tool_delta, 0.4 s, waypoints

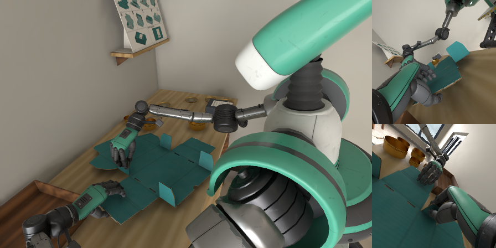R -236 543 596, -11 98 -18, -50 -21 -84, 0, tips 17 38 124, 23 51 126, 4 50 124, -13 48 122, -27 48 109. L -234 574 450, 37 79 49, -47 61 -63, 47, tips 15 -16 124, 21 -78 125, 4 -78 125, -13 -79 121, -27 -81 109. Base. Camera 628, -1 52 85, 100 1 0

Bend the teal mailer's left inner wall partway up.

R500499539510499501500t502526488i496482492m500496498r501496498l500499500 L498479491500500500500t500500500m500500500r500500500l500500500 B500500500
